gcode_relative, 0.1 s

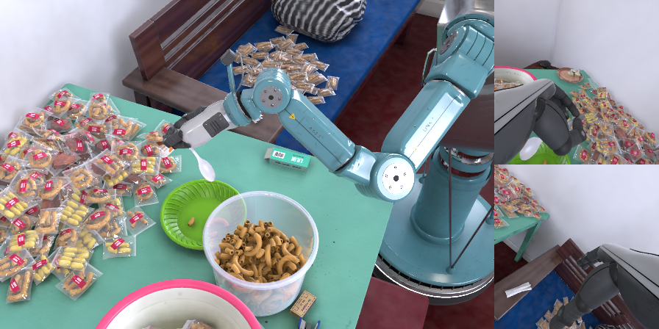R 567 25 281, 0 0 -100, 100 0 0, 96, tips 15 -12 123, 21 106 124, 4 106 125. L 594 587 277, 80 -20 -57, -16 -98 12, 0, tips 15 -36 106, 19 -55 107, 7 -43 70. Camera 160 1269 1085, 25 -61 -75, -93 -38 1

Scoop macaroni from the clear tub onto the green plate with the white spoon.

T2 G91 G1 X-13.8 Y16.6 Z4.7 A0.0 B0.3 C3.8 S0.3
T2 M100 (thumb) 0.3 -1.1 -0.5
